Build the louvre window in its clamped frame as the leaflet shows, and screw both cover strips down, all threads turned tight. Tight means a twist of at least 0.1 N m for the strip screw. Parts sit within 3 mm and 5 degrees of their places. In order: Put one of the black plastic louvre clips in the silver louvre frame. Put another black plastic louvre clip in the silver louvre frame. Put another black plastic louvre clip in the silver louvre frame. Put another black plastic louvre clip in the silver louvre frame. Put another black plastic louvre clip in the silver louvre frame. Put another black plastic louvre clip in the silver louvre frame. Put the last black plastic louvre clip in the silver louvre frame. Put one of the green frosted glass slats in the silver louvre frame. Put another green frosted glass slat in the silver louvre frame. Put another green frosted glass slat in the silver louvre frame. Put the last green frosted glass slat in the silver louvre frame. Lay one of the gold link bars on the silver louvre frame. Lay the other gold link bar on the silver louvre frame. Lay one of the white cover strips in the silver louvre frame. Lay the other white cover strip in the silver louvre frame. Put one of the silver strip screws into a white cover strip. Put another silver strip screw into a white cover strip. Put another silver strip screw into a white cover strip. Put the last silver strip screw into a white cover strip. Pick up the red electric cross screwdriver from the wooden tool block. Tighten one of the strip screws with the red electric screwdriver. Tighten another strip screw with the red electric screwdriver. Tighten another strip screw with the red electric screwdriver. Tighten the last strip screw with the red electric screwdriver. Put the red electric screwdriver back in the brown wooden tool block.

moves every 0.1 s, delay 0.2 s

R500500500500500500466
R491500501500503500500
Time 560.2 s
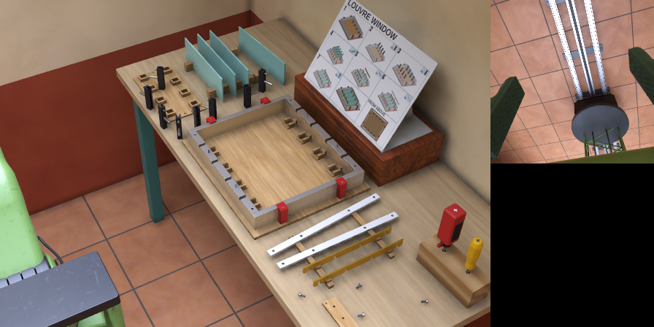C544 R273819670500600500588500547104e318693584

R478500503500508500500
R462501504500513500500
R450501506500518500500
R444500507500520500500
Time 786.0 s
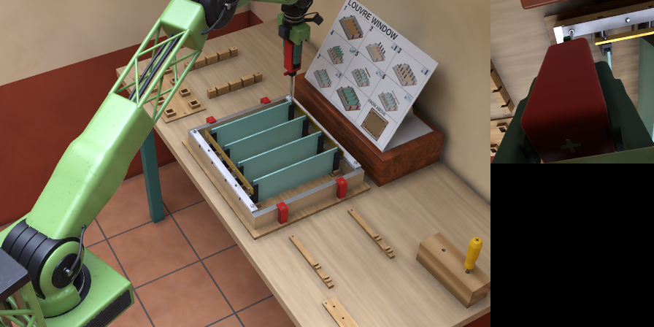C544 R530828701500600500553501415042e470720614

R500508500
hold
hold
hold
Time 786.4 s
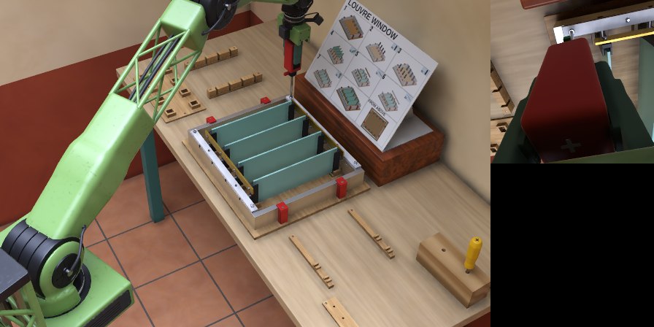C544 R530828701500600500553500415042e470720614

hold
R501508500
hold
hold
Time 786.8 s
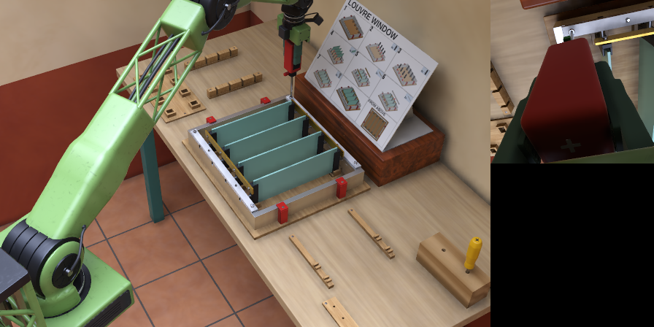C544 R530828701500600500553500415042e470720614

hold
R500508500
hold
hold
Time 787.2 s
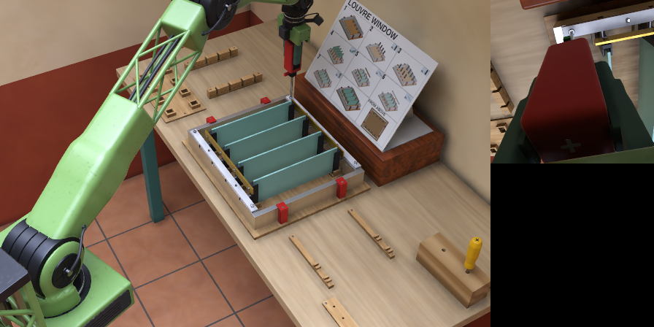C544 R530829701499600500553500415042e471721614

hold
hold
hold
hold
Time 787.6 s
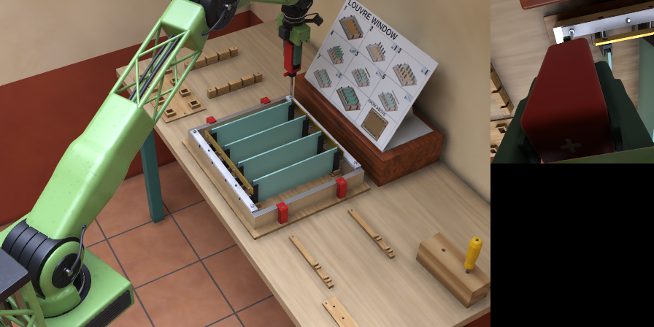C544 R530829701500600500553500415042e470721614

hold
hold
hold
hold
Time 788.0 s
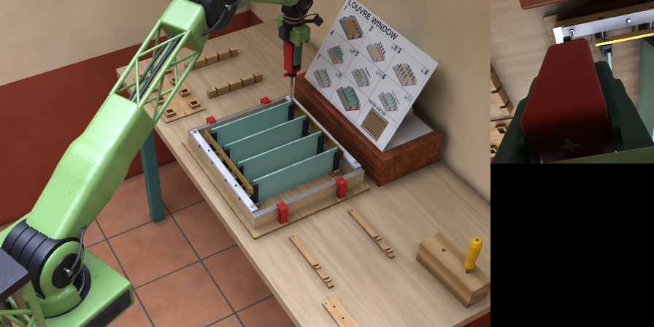C544 R530829701500600500553500415042e470721614

hold
hold
hold
hold
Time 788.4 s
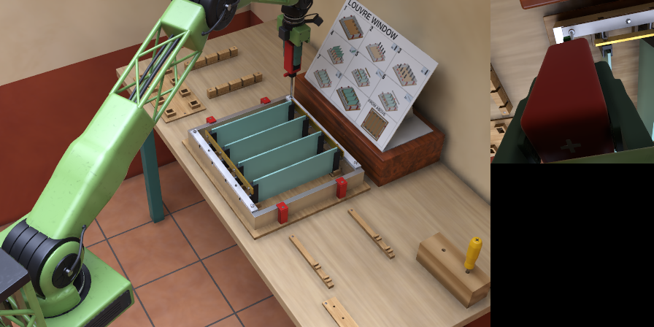C544 R530829701500600500554500416042e470721614

hold
R500491499
R496478497
R478473487
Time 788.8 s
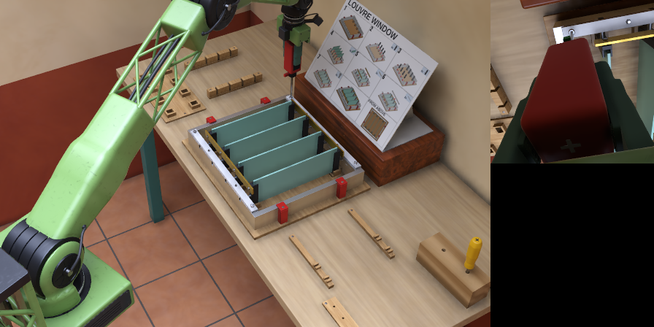C544 R530829701500600500554500416042e470721614

R456476476
R446494471
R445501469
R444499468
